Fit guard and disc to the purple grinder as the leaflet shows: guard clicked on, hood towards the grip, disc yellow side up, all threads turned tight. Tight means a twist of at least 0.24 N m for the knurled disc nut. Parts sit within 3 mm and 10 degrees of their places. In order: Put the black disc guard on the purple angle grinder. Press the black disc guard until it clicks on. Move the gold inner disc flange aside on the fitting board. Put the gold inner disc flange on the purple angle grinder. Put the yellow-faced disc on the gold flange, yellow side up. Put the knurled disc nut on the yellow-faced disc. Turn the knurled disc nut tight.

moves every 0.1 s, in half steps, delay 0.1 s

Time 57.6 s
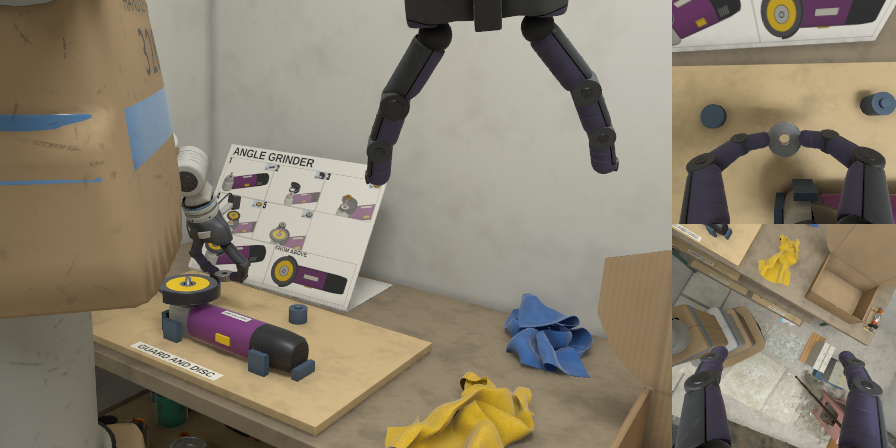C516 R522517367517593532598488483126t500426646i500574647e527455296 L449605560524592532580501440029t500523629i500478630e393535494

L460434411498536500500
L459470403498536500500
L466502415496532500500e443488465
L476520438496524500500e455486474
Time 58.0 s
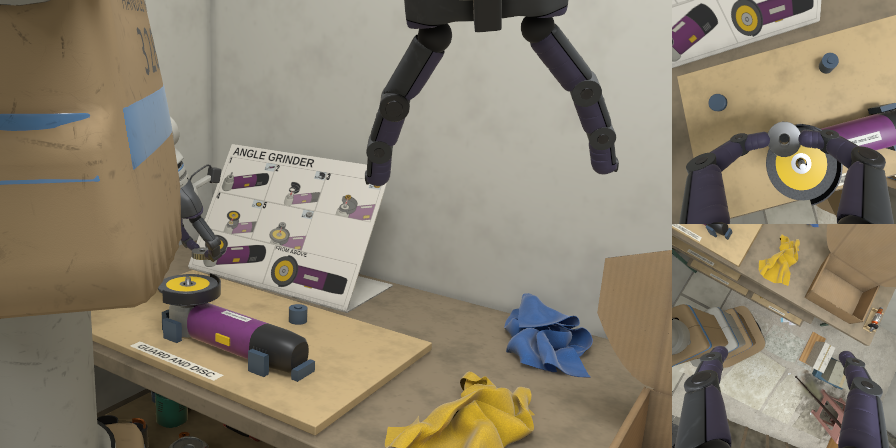C516 R522517367517593532598488483126t500426646i500574647e527455296 L442595543530592527564501423029t500523629i500478630e382534488

L485520463498514500500e476494482
L493508485
hold
hold
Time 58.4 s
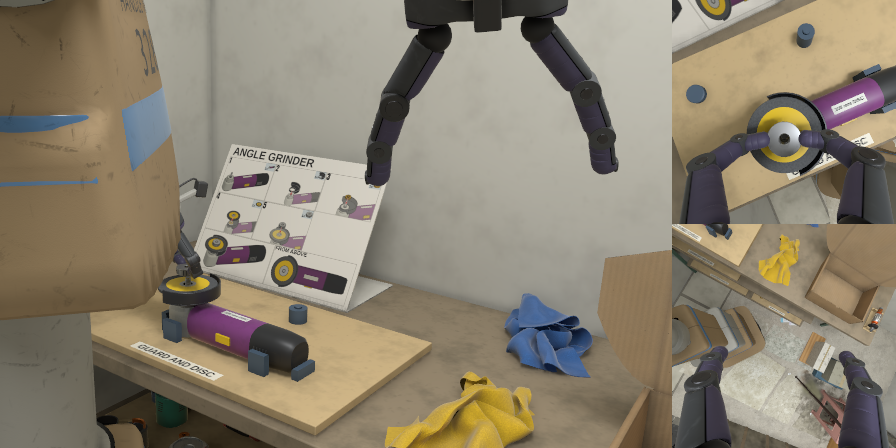C516 R522517367517593532598488483126t500426646i500574647e527455296 L439598534532592522555501416029t500523630i500478630e376532483

L498500498
L500502498498500498500
L500504498
L500506498
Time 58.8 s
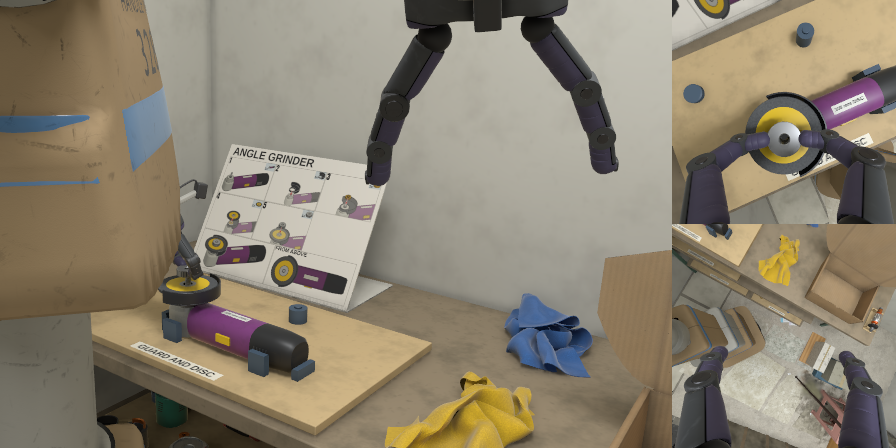C516 R522517367517593532598488483126t500426646i500574647e527455296 L439599535533592521555499416029t500523630i500478630e376533483

L500506498
L500504498
L498504498
L498506496
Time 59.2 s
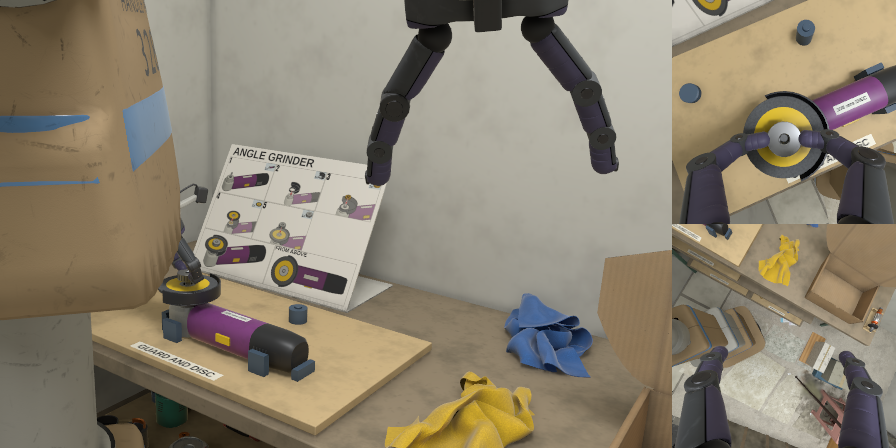C516 R522517367517593532598488483126t500426646i500574647e527455296 L439601535533592521555499416029t500523630i500478630e377533483

L500504496
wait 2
Lt500492496i500514494
Lt500501500i500501500
L500496496t500502500i500498500
L500494496498502504500t500504500i500496500
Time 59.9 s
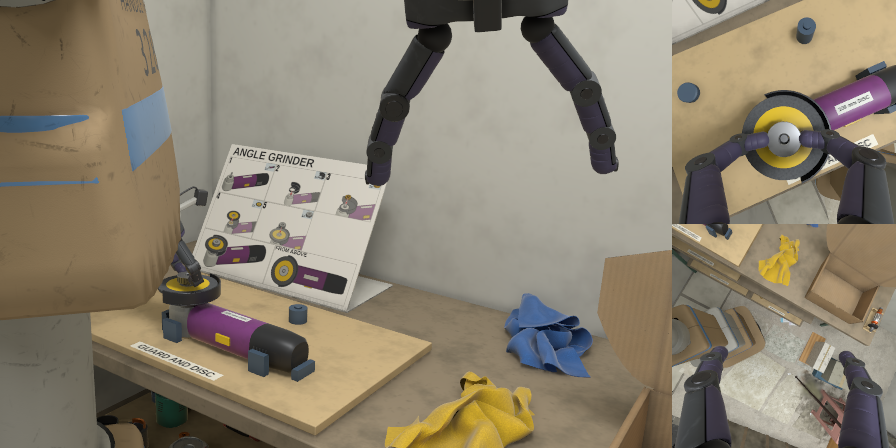C516 R522517367517593532598488483126t500426646i500574647e527455296 L439602535533592521555499416031t500524629i500477631e377534482

L502496498490514521500t500506500i500495500
L504498498481528538500i500495500e553446620
L504498500476534548500t500502501e577422642
L496498500478530548500e591422620
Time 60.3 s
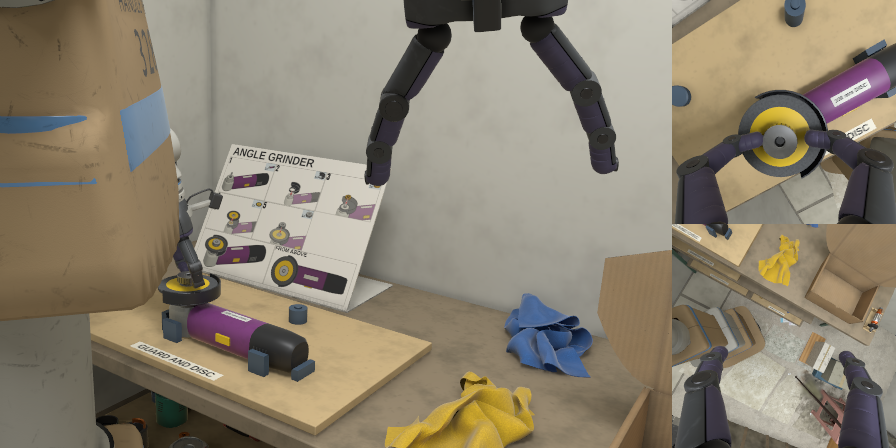C516 R522517367517593532598488483126t500426646i500574647e527455296 L440603534514599506540500408044t500530630i500470631e386525502

L490494503487516531500i500501500
L490490503495506512500
L494494497
hold
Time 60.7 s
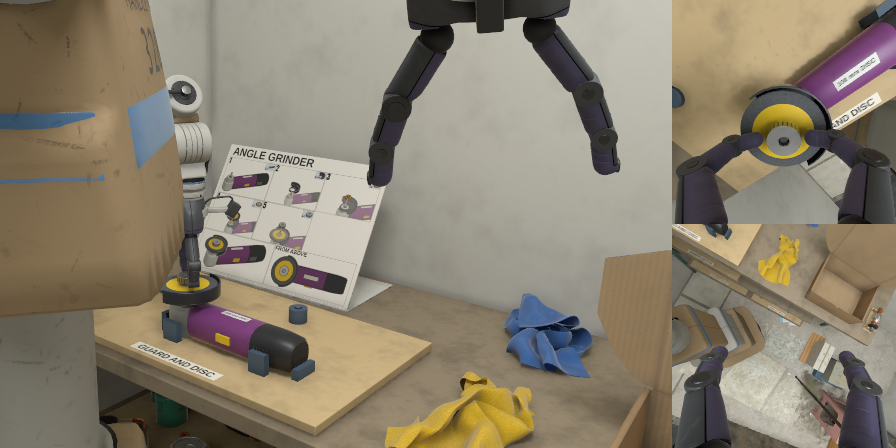C516 R522517367517593532598488483126t500426646i500574647e527455296 L438602534500600500533500406043t500530630i500471631e394519510

hold
hold
hold
L500496498
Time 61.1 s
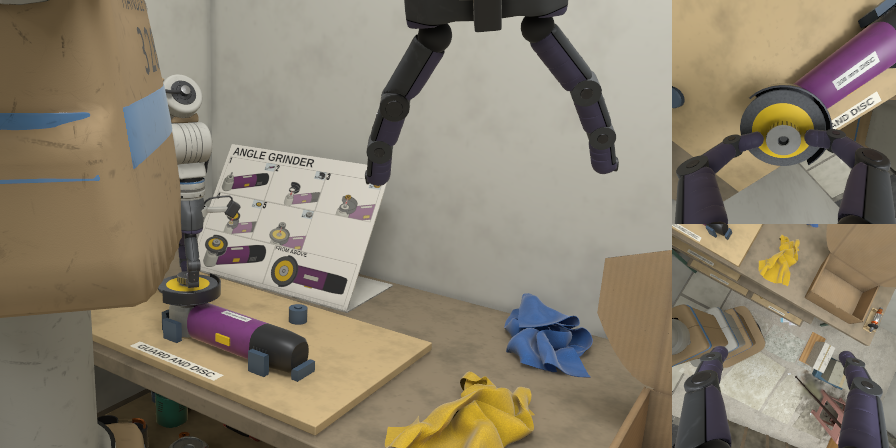C516 R522517367517593532598488483126t500426646i500574647e527455296 L438602534500600500533500406043t500530630i500471631e394519510

hold
hold
hold
L498498498500502500500t500494500i500505500e503492508
L498498498500506500500e501486510
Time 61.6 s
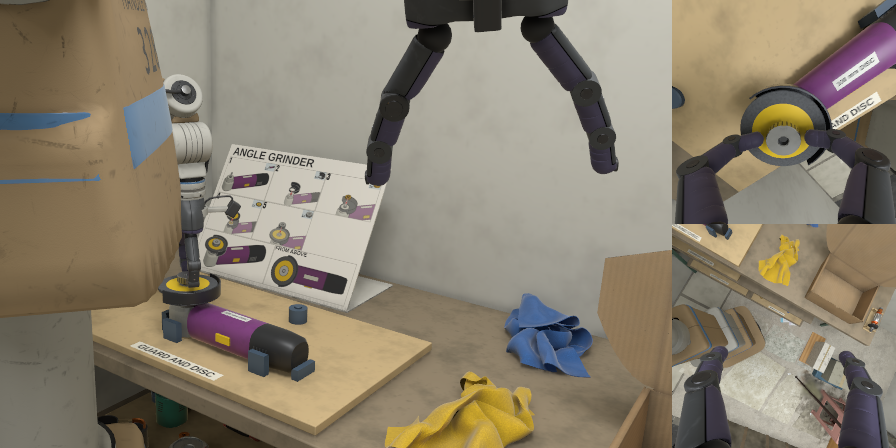C516 R522517367517593532598488483126t500426646i500574647e527455296 L438602534500600500533500406043t500530630i500471631e394519510

L498496498500512500500i500505500e501482512
L498496500502524500500t500501499i500501499e502472518
L498496500502560500500t500499498i500504498e504452528
L498496498500594500500t500496497i500508496
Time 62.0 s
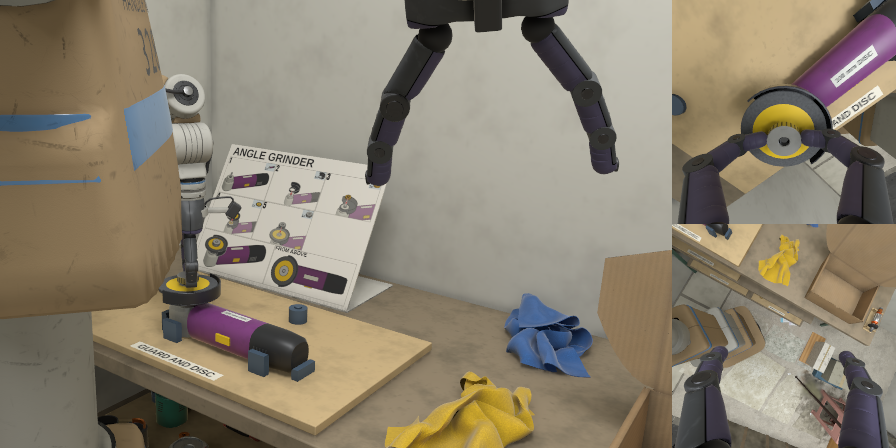C516 R522517367517593532598488483126t500426646i500574647e527455296 L438603534500600500518500402034t500526630i500476630e394512514

L498496496500610500500t500495498i500508497
L498496498500614500500t500493498i500509497
L498496498500614500500
L498496498498612500500t500493498
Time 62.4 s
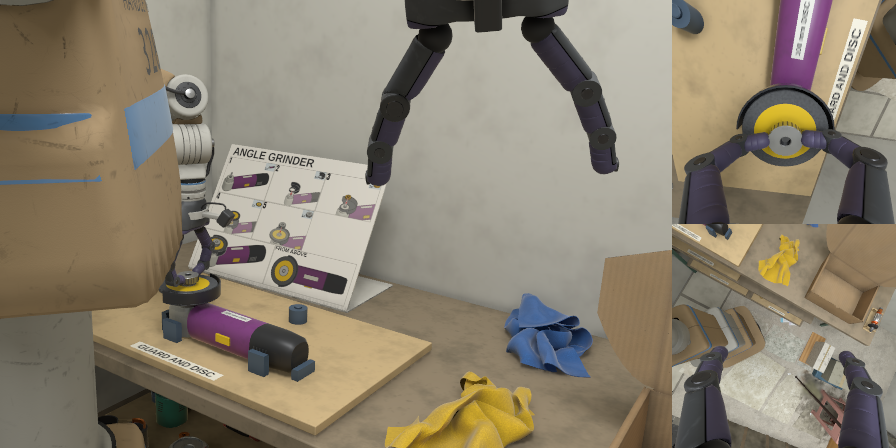C516 R522517367517593532598488483126t500426646i500574647e527455296 L438603534500600501442500419030t500525629i500478629e395506517

L498496498498616500500
L498496500500614500500
L498496500500612498500t500494498i500508498
L498496500500614500500i500507498
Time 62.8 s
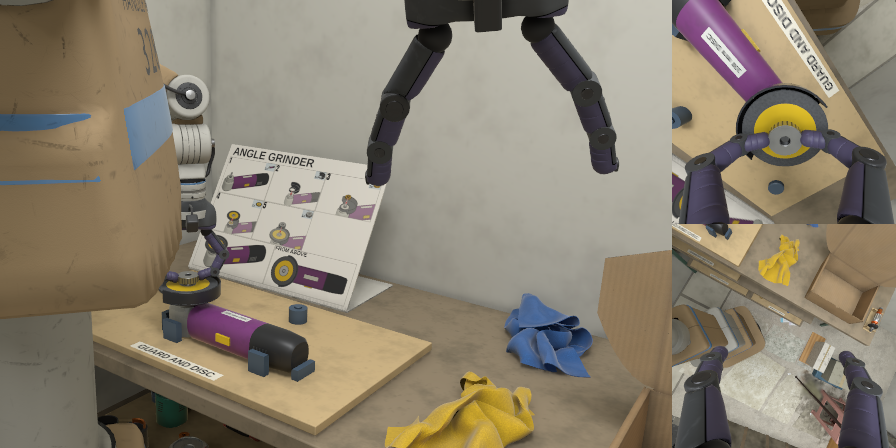C516 R522517367517593532598488483126t500426646i500574647e527455296 L438603534499600500402500479030t500524630i500478629e396503519

L498496500500616500500t500495498
L500498500500614500500t500496498i500506498
L500496500500614500500
L500496500500616500500i500505498
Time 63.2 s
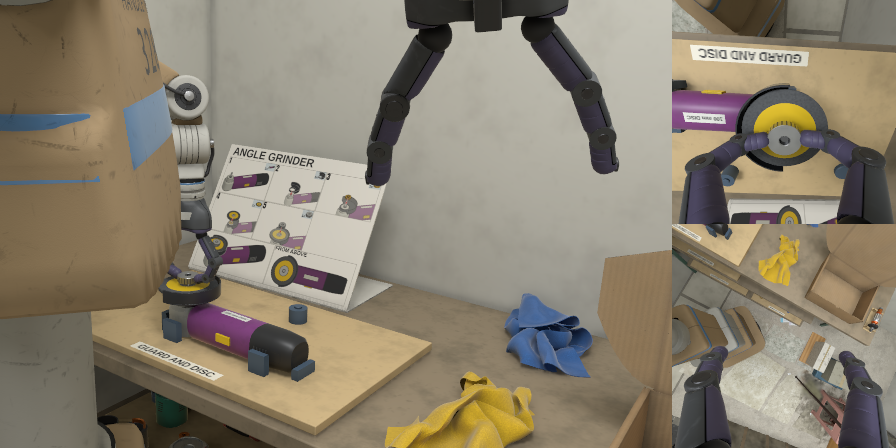C516 R522517367517593532598488483126t500426646i500574647e527455296 L438603534499600500425500567030t500524630i500477630e398499520

L500498500500616500500t500497499
L500496500500614498500i500506498
L500496498500614498500t500496499i500507498
L500496498500612500500t500495498i500508497
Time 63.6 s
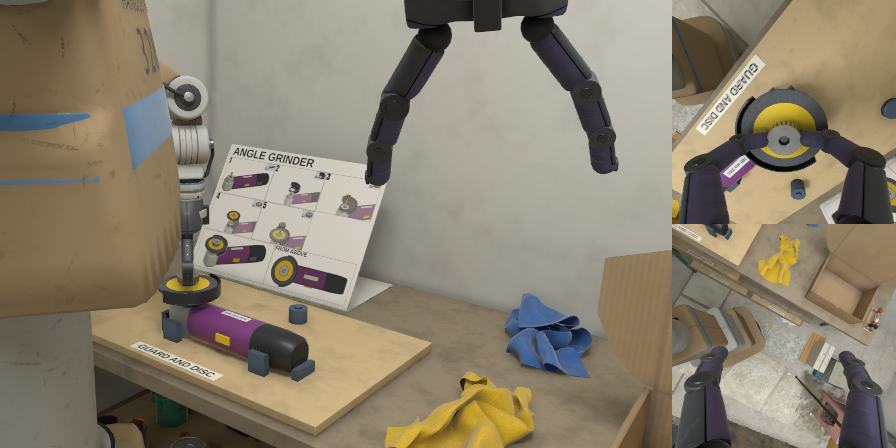C516 R522517367517593532598488483126t500426646i500574647e527455296 L438603534500600500490500600031t500524630i500477630e398498521

L502496498502614500500
L502498498502616500500i500509497
L500496498500614500500
L500496498500614500500
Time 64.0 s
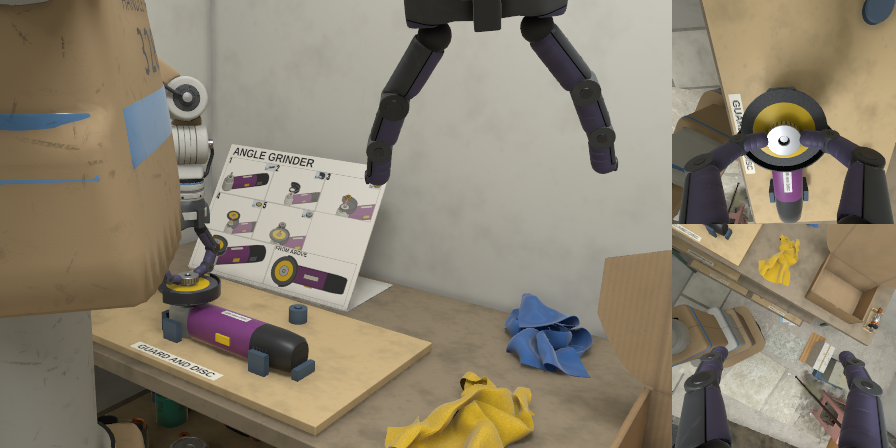C516 R522517367517593532598488483126t500426646i500574647e527455296 L438603534500600500568500574030t500524630i500477630e399496521

L500498498500614500500
L500496498500614500500
L500496498500616500500
L500498498500616500500i500508497
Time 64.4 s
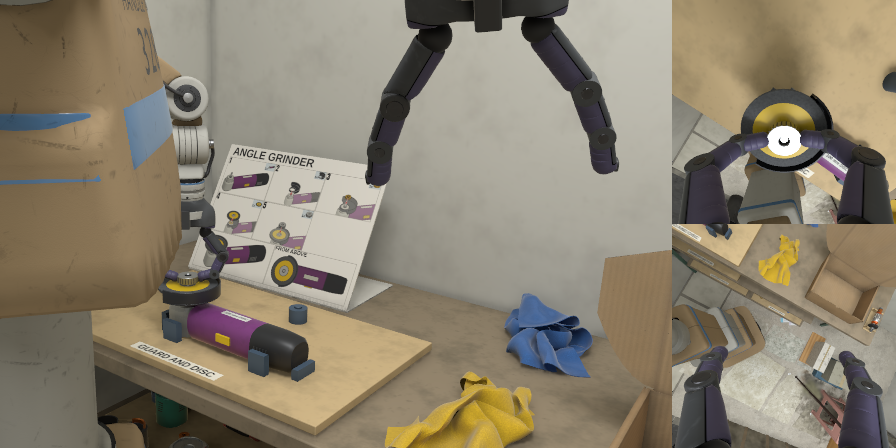C516 R522517367517593532598488483126t500426646i500574647e527455296 L438603534500600500600500500030t500524630i500477630e400496522

L500496496500612500500
L500496496500608500500
L498498498500568500500
hold
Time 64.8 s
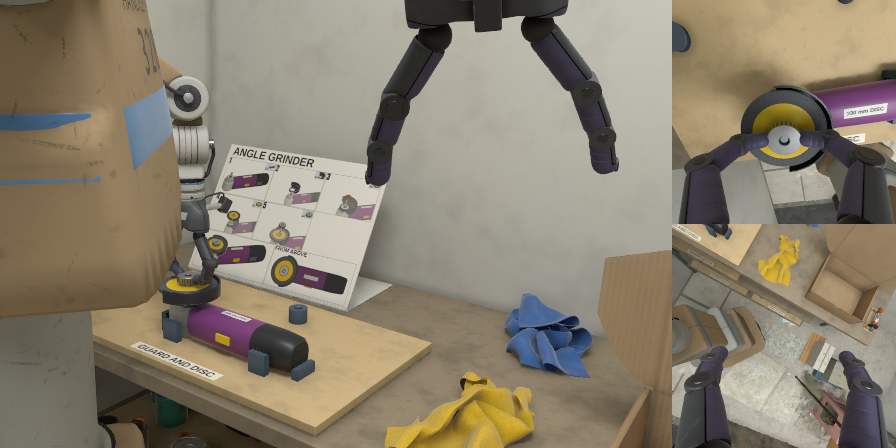C516 R522517367517593532598488483126t500426646i500574647e527455296 L438603534500600500562500422030t500524630i500477630e400495522

L498496498t500496499i500507498
L498496498500500500500
hold
Lt500497498i500506498
L498498496500498500500t500499499i500502499
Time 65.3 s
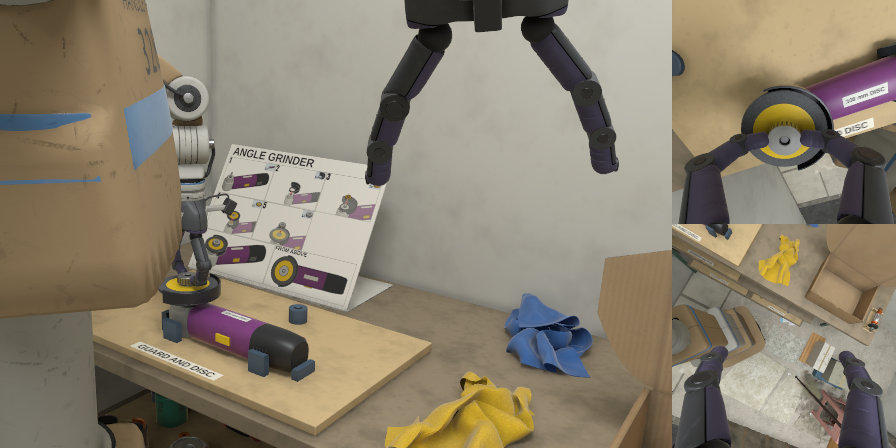C516 R522517367517593532598488483126t500426646i500574647e527455296 L438603534500600500559500419031t500524630i500477630e400495522

L498498496500488500500t500501500i500499500
L498496496500450500500t500503500i500497500
L498496496500410500500t500504500i500496500
L498496496500390500500
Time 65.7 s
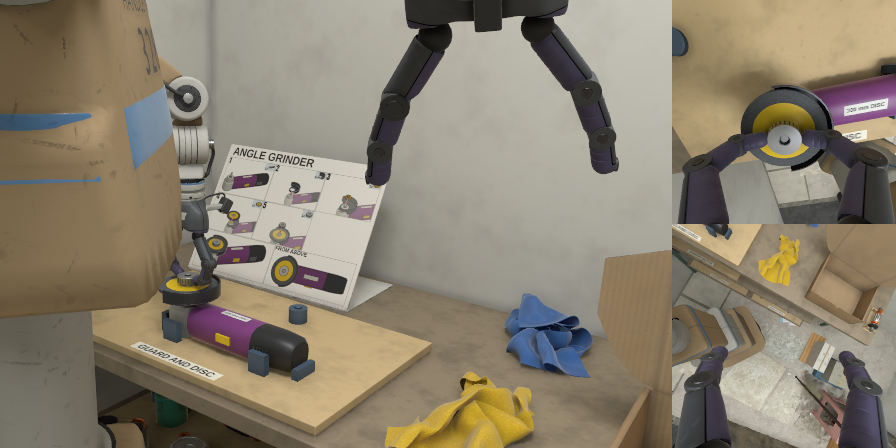C516 R522517367517593532598488483126t500426646i500574647e527455296 L438603534500600500583500444036t500527630i500475630e400495522

L498496496500386500500t500501500
L498496496500386500500
L500496498502384500500
L500498498502386500500
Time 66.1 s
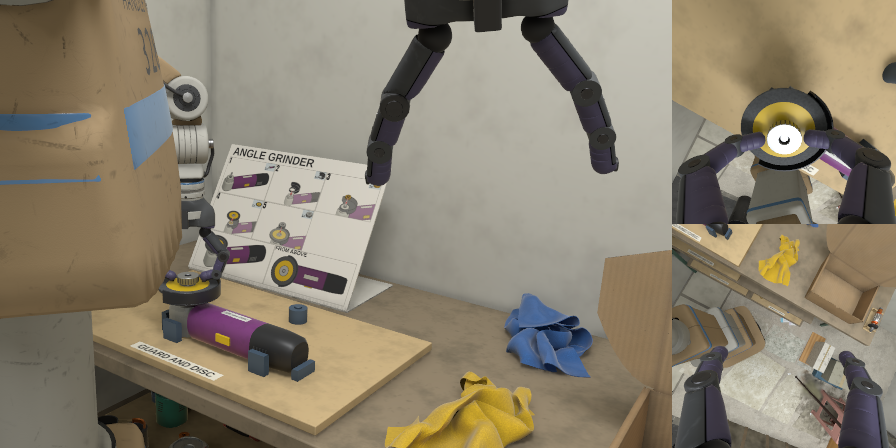C516 R522517367517593532598488483126t500426646i500574647e527455296 L438603534500600499599500513039t500529630i500473630e400495522

L500496496500386500500
L500496496500388500500
L498496498500388500500
L498496498500384500500
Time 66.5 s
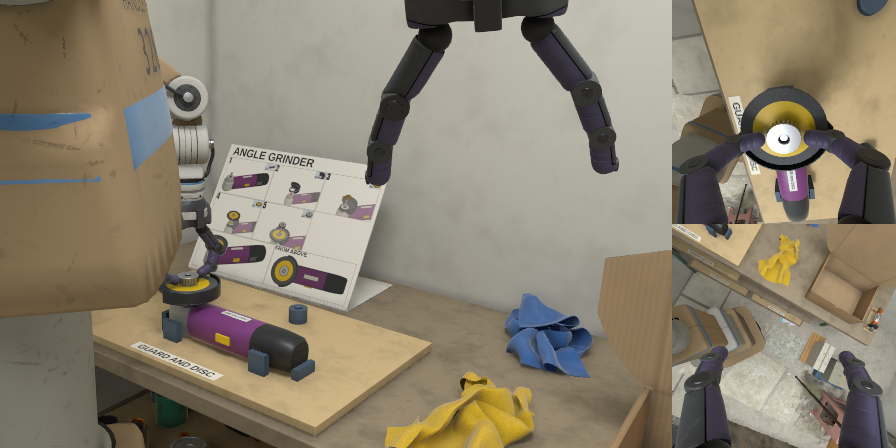C516 R522517367517593532598488483126t500426646i500574647e527455296 L438603534500600500547500588039t500528630i500473630e399496521

L498496498500386500500
L500496498500386500500i500499500
L500496498500384500500
L500496498500386500500
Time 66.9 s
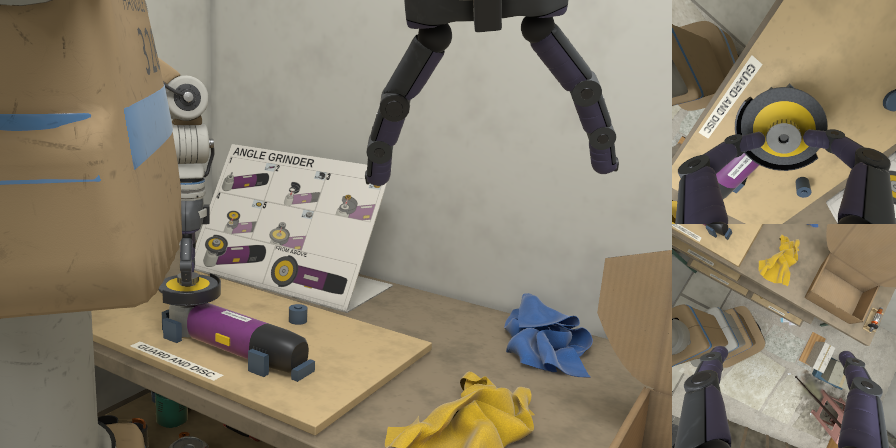C516 R522517367517593532598488483126t500426646i500574647e527455296 L438603534500600500476500597040t500529630i500472630e399497521

L498498496500386500500
L498496496500386500500e495518494
L498496498500384500500
L498496498500386500500
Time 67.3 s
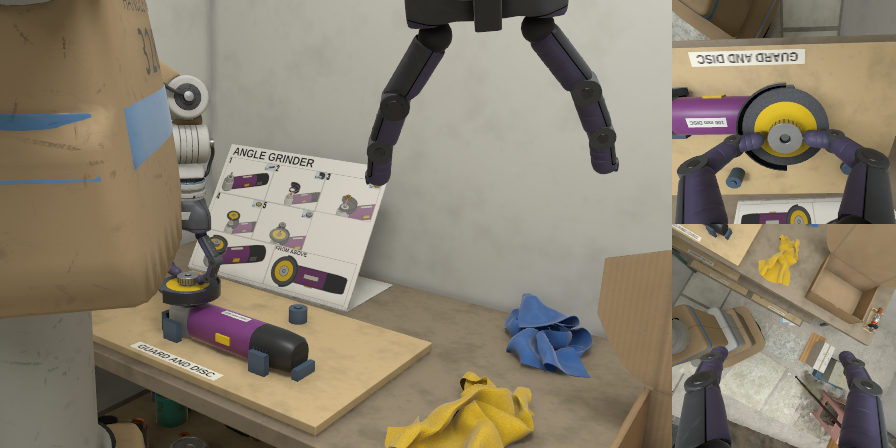C516 R522517367517593532598488483126t500426646i500574647e527455296 L438602534500600500412500547040t500528630i500472630e398499520

L498496498500386500500
L498496498500388500500
L498496498500386500500
L498496496500386500500
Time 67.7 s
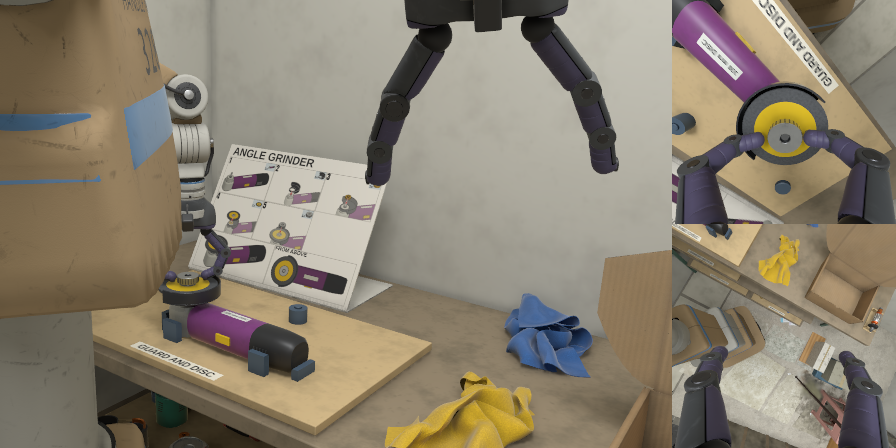C516 R522517367517593532598488483126t500426646i500574647e527455296 L438602534500600500406500467040t500528630i500472630e396502519

L498496496500386500500
L498498498500388500500
L498498498500386500500
L498496496500386500500
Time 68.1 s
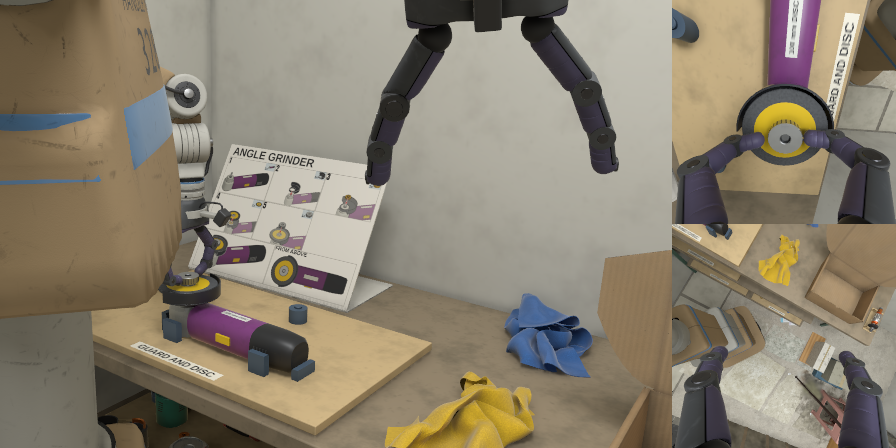C516 R522517367517593532598488483126t500426646i500574647e527455296 L438603534500600499462500408040t500528630i500472630e395505517

L498496496500392502500
L498496498500432502500
L500496498500476500500
hold
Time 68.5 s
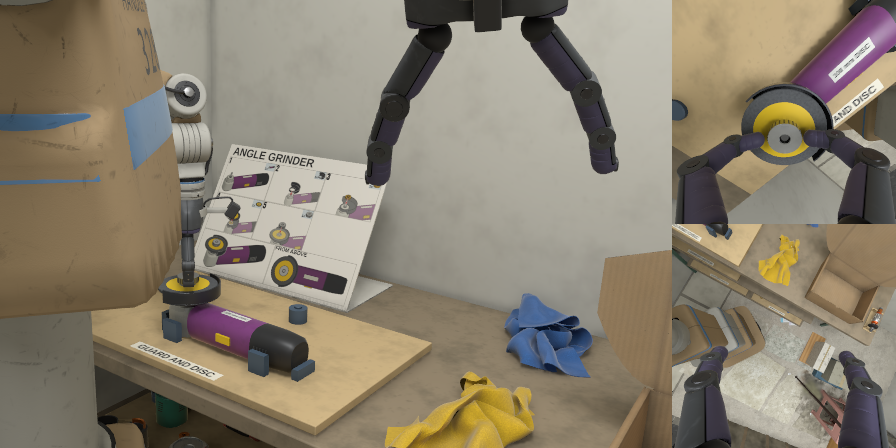C516 R522517367517593532598488483126t500426646i500574647e527455296 L438602534500600499522499402040t500528630i500472630e394510515

L498498496502500500500
hold
L498496498
hold
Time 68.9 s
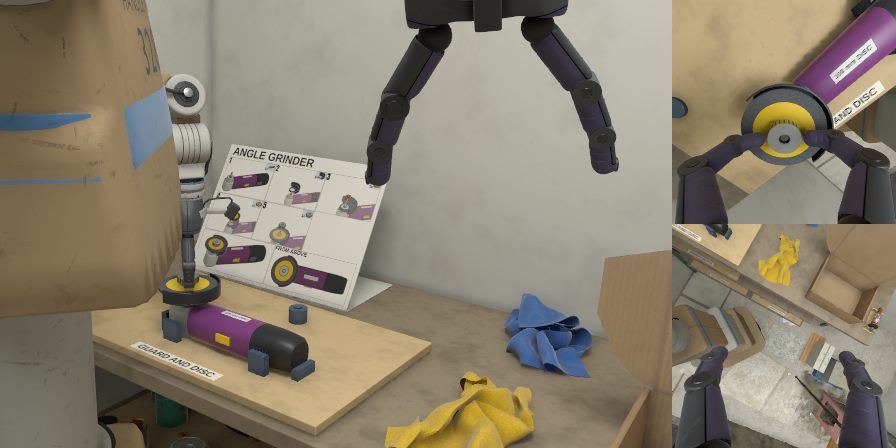C516 R522517367517593532598488483126t500426646i500574647e527455296 L438602534500600500523500403040t500528630i500472630e394510515

hold
L498496496
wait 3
L498496498500502500500t500495500i500505500
L500496498500506500500
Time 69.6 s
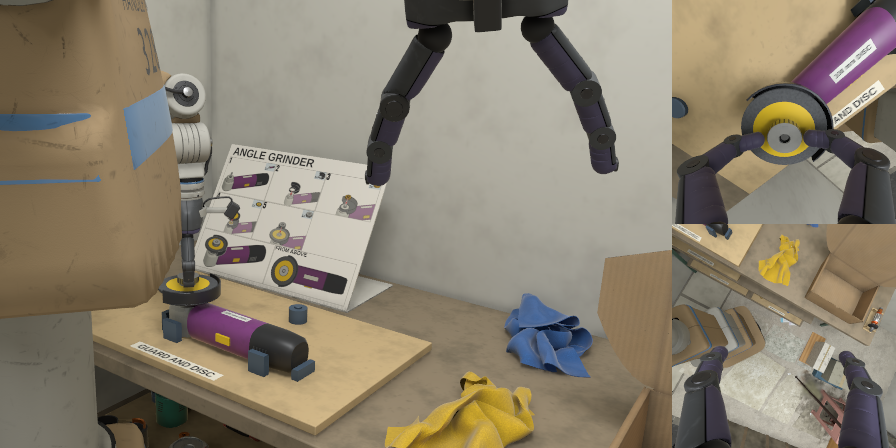C516 R522517367517593532598488483126t500426646i500574647e527455296 L438602534500600500523500403040t500528630i500472630e394510515

L500496498500512500500t500496500
L500496498500524500500t500501500i500501500
L500496498500558500500t500498498i500504498
L498498498500592500500t500495497i500508496
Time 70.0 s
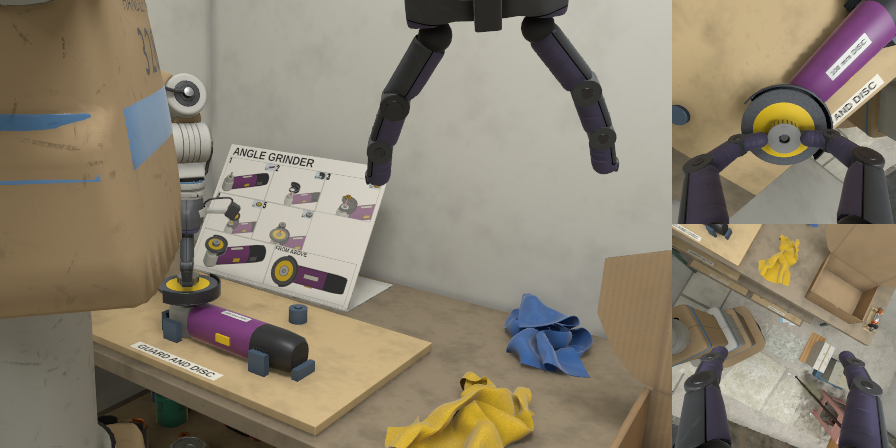C516 R522517367517593532598488483126t500426646i500574647e527455296 L438602534500600500508500400033t500526630i500476630e394508516

L498496498500610500500
L498496498500614500500t500493498i500509497
L498496496500612498500
L498496498500614498500
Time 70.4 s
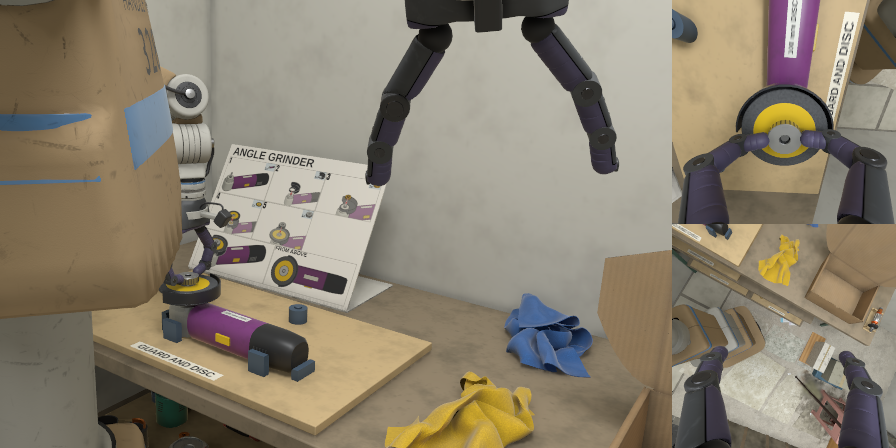C516 R522517367517593532598488483126t500426646i500574647e527455296 L438603534500600500435500424031t500525629i500477629e396504518

L498496498500612500500
L500496498500614500500i500509497
L500496498500614500500
L500496498500612500500
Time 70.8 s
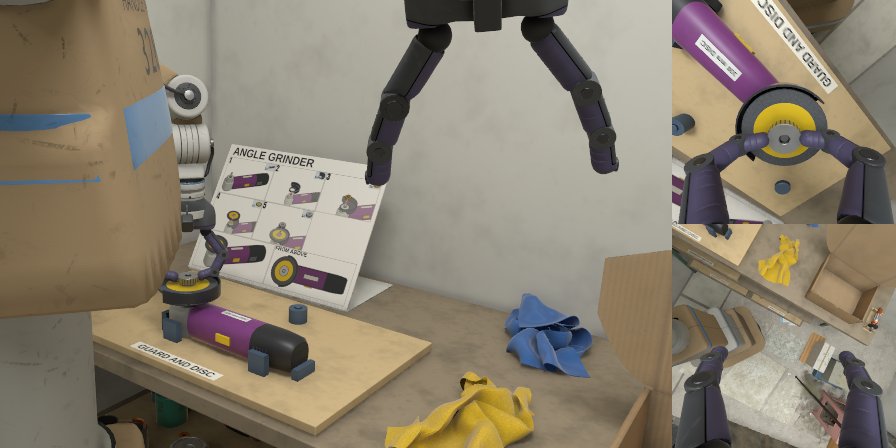C516 R522517367517593532598488483126t500426646i500574647e527455296 L438603534500600500400500497031t500524630i500477630e397501520

L498496498500614500500
L498496498500614500500
L498496498500612500500
L500496498500612500500i500508497
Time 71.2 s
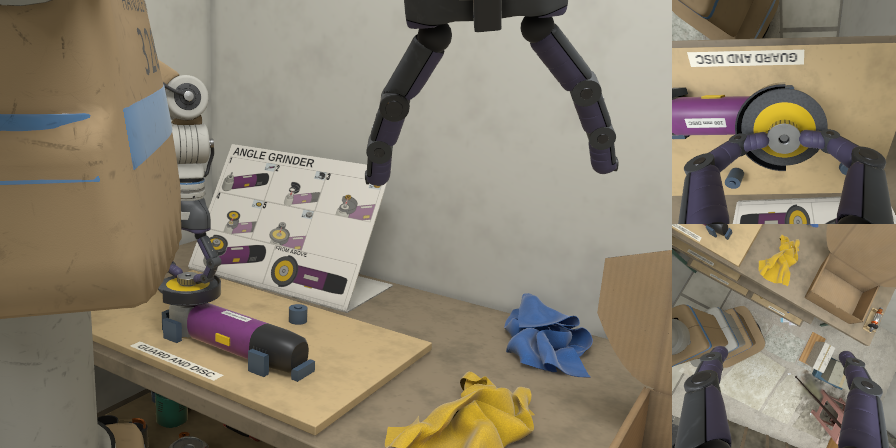C516 R522517367517593532598488483126t500426646i500574647e527455296 L438603534500600500431500572031t500524630i500477630e398498521

L500496498500612498500t500495498
L498496498500614498500
L498496496500612500500
L498496498500614500500
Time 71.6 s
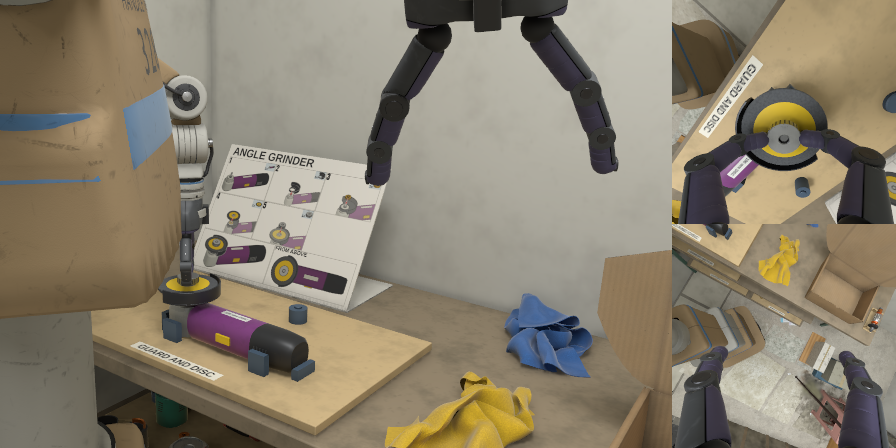C516 R522517367517593532598488483126t500426646i500574647e527455296 L438603534500600500506500600031t500524630i500477630e399497521

L500496498500612500500
L500496498502614500500
L498496498502612500500
L498498498500610500500
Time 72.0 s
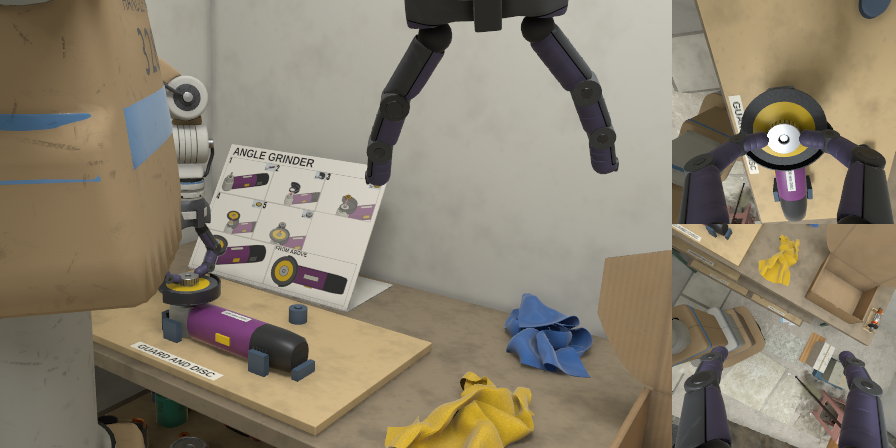C516 R522517367517593532598488483126t500426646i500574647e527455296 L438603534500600500571500570031t500524630i500477630e399496521

L500498498500612500500
L500496496500612500500
L498496498500612500500
L498498498500612500500
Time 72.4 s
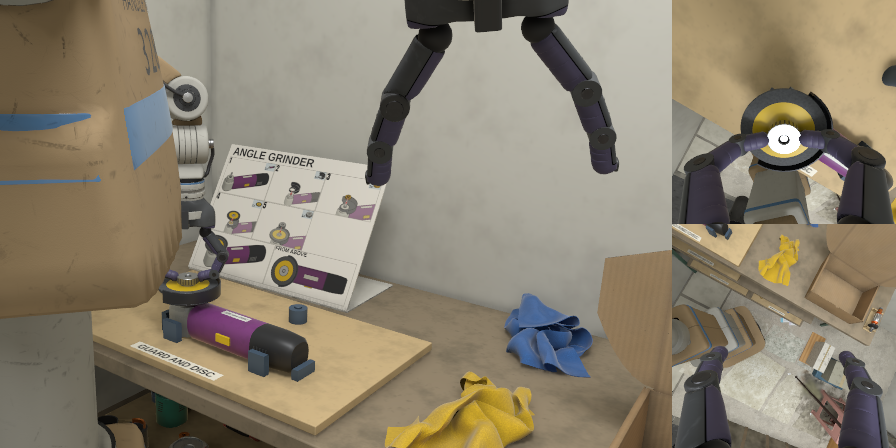C516 R522517367517593532598488483126t500426646i500574647e527455296 L438603534500600500600500495031t500524630i500477630e400495522

L498496498500612500500
L498496498500604500500
L498496498500566500500
hold
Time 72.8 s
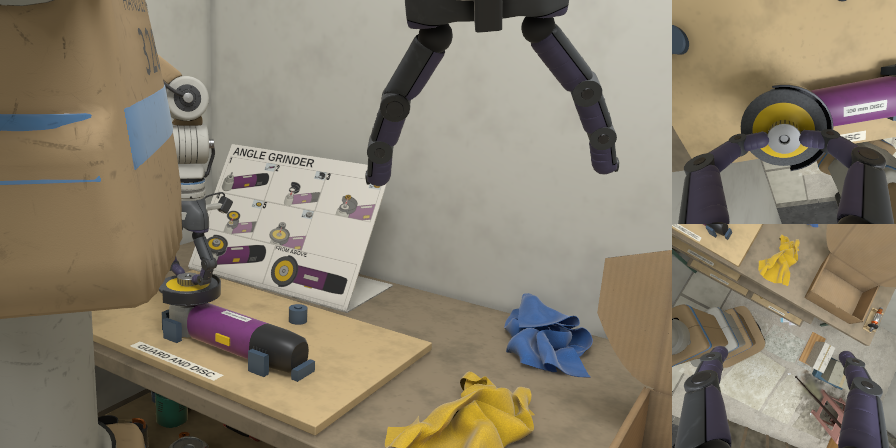C516 R522517367517593532598488483126t500426646i500574647e527455296 L438603534500600500565500424031t500524630i500477630e400495522

hold
hold
Lt500498499i500504499
L498498498500488498500t500499500i500501500
L498498498500450498500t500502500i500498500
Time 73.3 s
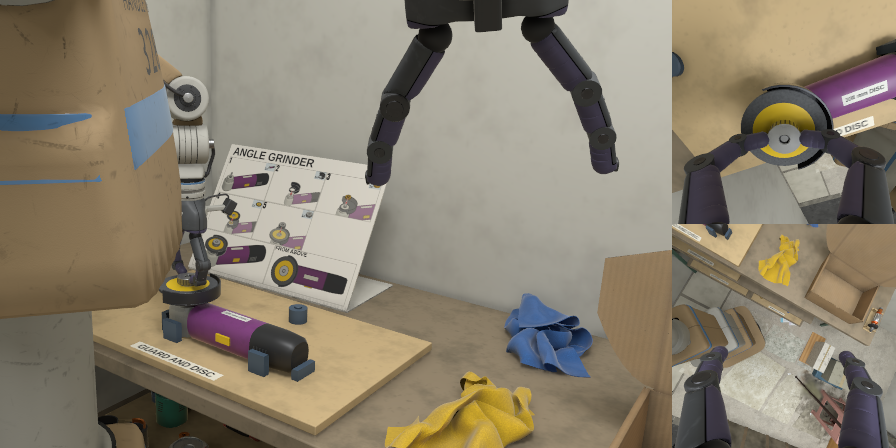C516 R522517367517593532598488483126t500426646i500574647e527455296 L438603534500600500558500418031t500524630i500477630e400495522

L498496498500410500500t500504500i500496500
L500496498500390500500
L500496496500386500500
L498498496500388500500
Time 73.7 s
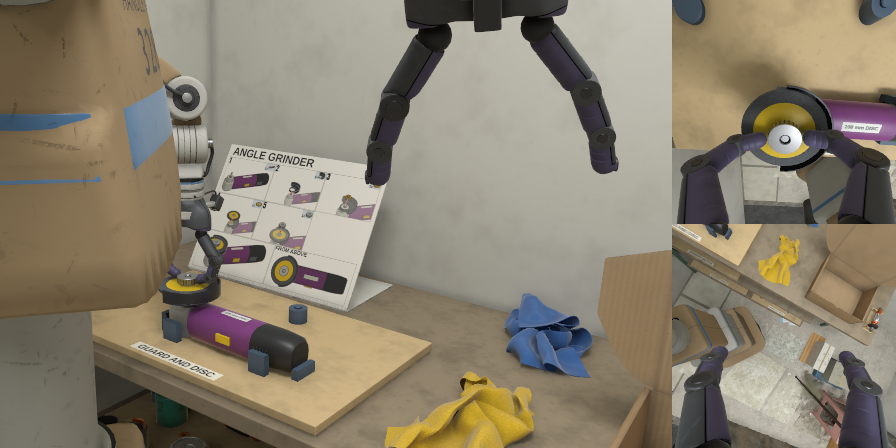C516 R522517367517593532598488483126t500426646i500574647e527455296 L438603535500600500592500461038t500528630i500474630e400495522

L500498496500386500500i500499500
L500498496500388500500
L500496496500384500500
L498496496500384500500
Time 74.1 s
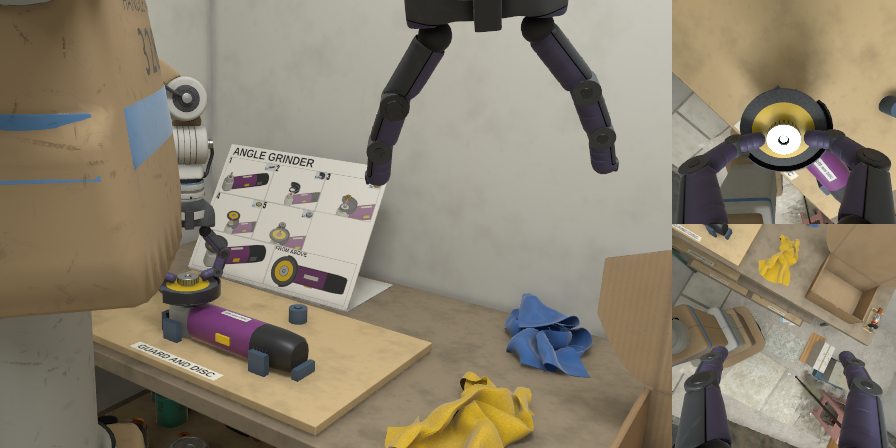C516 R522517367517593532598488483126t500426646i500574647e527455296 L438603534501600500591500542040t500529630i500473630e400496522

L498496496500386500500
L500496496500386500500
L500498498500384500500
L500498498500386500500
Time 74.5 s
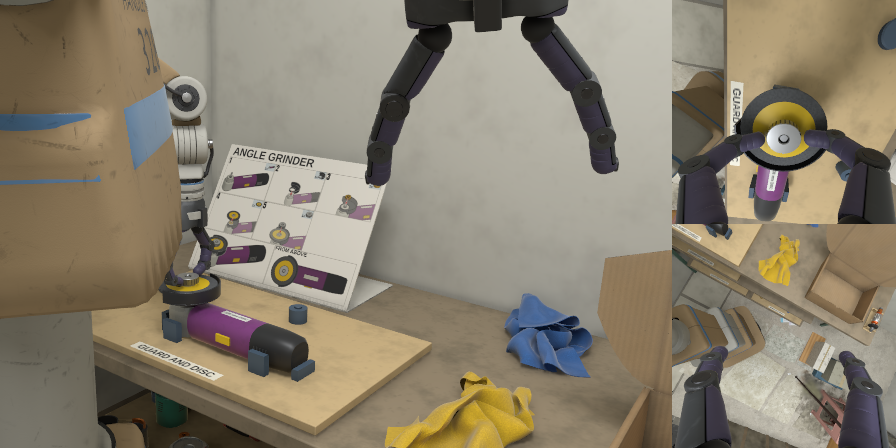C516 R522517367517593532598488483126t500426646i500574647e527455296 L438603534500600500529500596040t500529630i500472630e399496521

L498496498500388500500
L498496498500388500500e493514495
L498496498500386500500
L498498498500386500500
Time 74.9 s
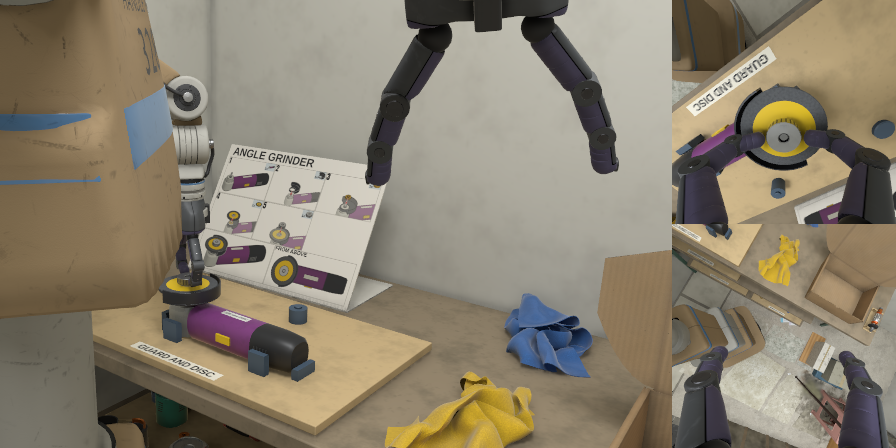C516 R522517367517593532598488483126t500426646i500574647e527455296 L438603534500600500440500580040t500529630i500472630e398499520

L500496498500388500500
L500496496500388500500
L498496498500388500500
L498498498500386498500
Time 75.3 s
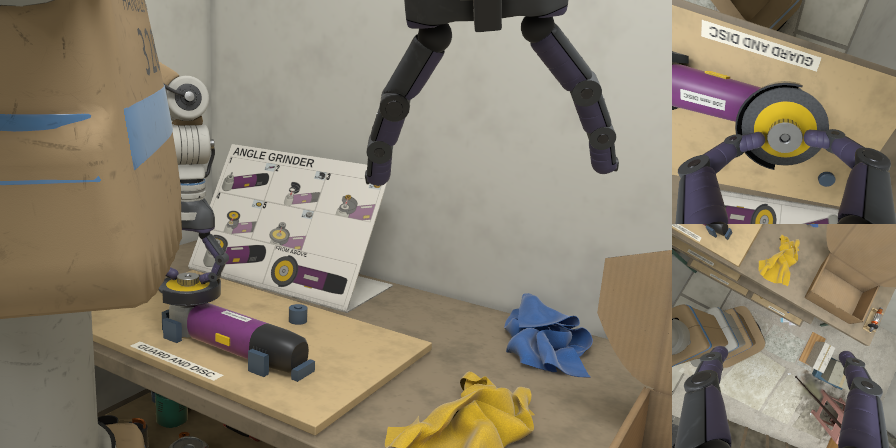C516 R522517367517593532598488483126t500426646i500574647e527455296 L438603534500600500402500520040t500529630i500472630e397501520

L498498498500386498500
L498496498500386500500
L498496496500388500500
L498498496500386500500
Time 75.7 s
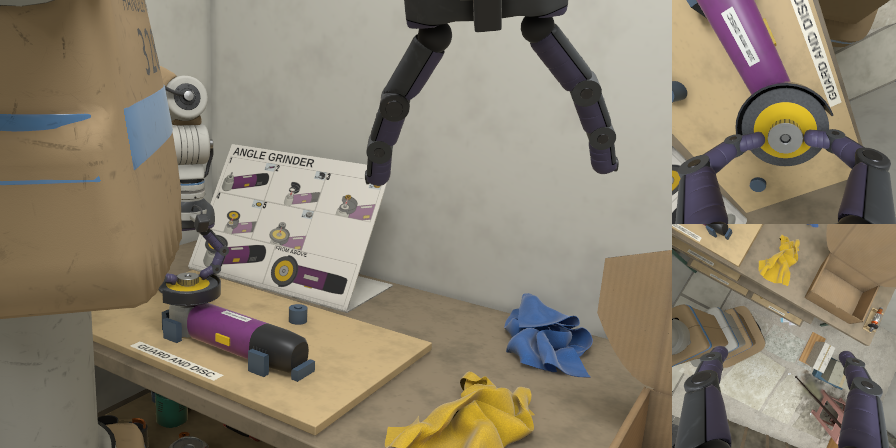C516 R522517367517593532598488483126t500426646i500574647e527455296 L438603534500600500427500432040t500529630i500472630e395504518

L498498498500386500500
L498496498500384500500
L498496496500396500500
L498496496500434500500
